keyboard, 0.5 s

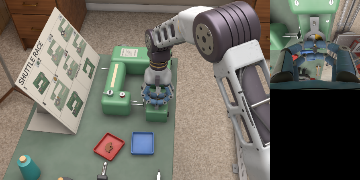R 40 913 752, -3 98 -21, 99 1 -11, 3, tips 19 -10 131, 18 10 131, -18 7 131, -18 -8 130. Base. Camera 999, -3 75 66, 100 4 0

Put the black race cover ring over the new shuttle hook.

> d1 r19 w3 z10 thumb 0 -6 1 index 0 6 0 middle 0 8 0 ring 0 -7 0
